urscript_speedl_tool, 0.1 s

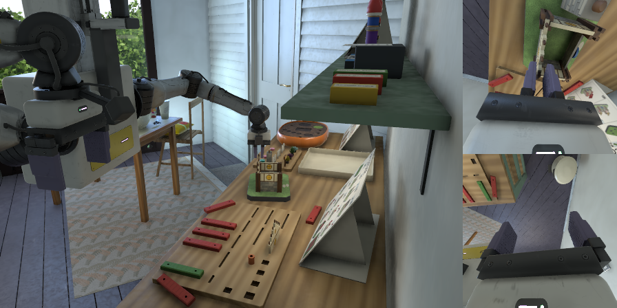R -229 189 487, 0 100 0, -27 0 -96, 94. L 107 522 1451, 0 100 0, 99 0 -10, 16. Base. Camera 690, -1 34 94, 100 2 0

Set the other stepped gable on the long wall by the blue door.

speedl(in_tool([0.000, 0.000, 0.000, 0.00, 0.00, 0.00]), a=5) # right
rq_move(0) # right
speedl(in_tool([-0.032, 0.005, -0.122, 0.00, 0.00, 0.00]), a=5) # left
rq_move(213) # left
set_base([0.000, 0.000, 0.00])
